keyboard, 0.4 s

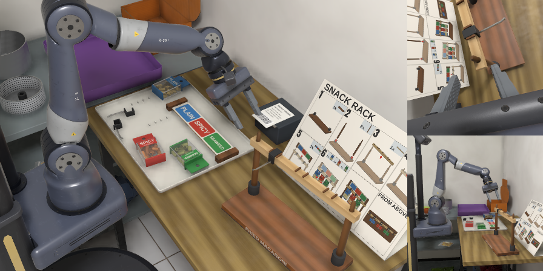R 111 848 1020, 48 82 -30, -77 24 -59, 53. Base. Camera 1121, 0 67 75, 100 0 0

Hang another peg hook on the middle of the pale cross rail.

> a46 f32 w60 i14 q4 j7
